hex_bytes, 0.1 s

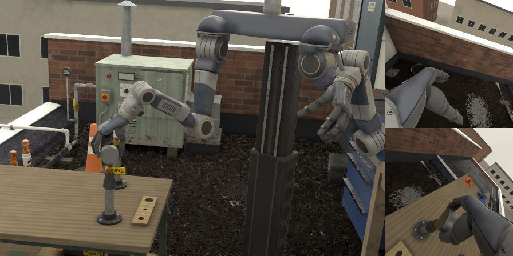R -254 548 1509, 0 100 0, -97 0 -25, 58, tips 15 11 125, 24 85 126, 6 84 126, -10 41 58, -22 41 53. L 332 314 1176, -75 66 -8, -27 -20 94, 96, tips 15 12 123, 21 -106 124, 4 -106 125, -13 -107 122, -28 -104 102. Base. Camera 803, 2 28 96, 100 -5 0

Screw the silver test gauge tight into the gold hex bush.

802800805800806A888D08018317F57FB7E77FA8037EF7F27FA80A7F37FE8047F4800800800800800800000800800800800800800800800800800800800800800800800800800
